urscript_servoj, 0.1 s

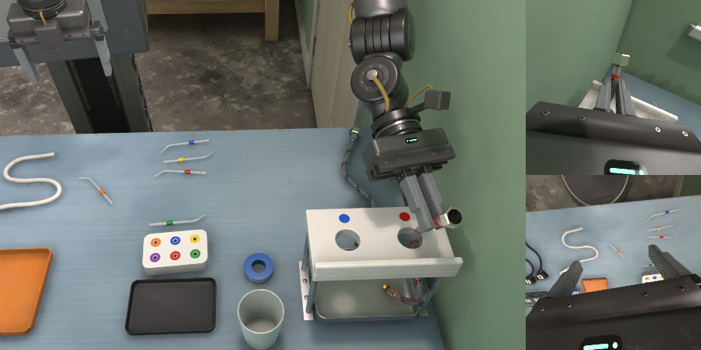R joints 131 -6 -88 114 -68 36 -142, 312 58 229, 0 0 -100, 0 100 0, 110. L joints -43 124 13 94 7 -22 -53, 708 542 225, 95 7 -29, 9 -99 7, 9. Torso joints 599. Camera 1006 260 741, -62 12 -77, 18 98 0
servoj([2.2945, -0.1119, -1.5289, 1.9813, -1.1899, 0.6264, -2.4777]) # right
rq_move(0) # right
servoj([-0.7586, 2.1729, 0.2311, 1.6490, 0.1226, -0.3884, -0.9279]) # left
rq_move(233) # left
set_torso([0.599])

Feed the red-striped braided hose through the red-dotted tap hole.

servoj([-0.7604, 2.1740, 0.2320, 1.6459, 0.1223, -0.3864, -0.9265]) # left
rq_move(255) # left
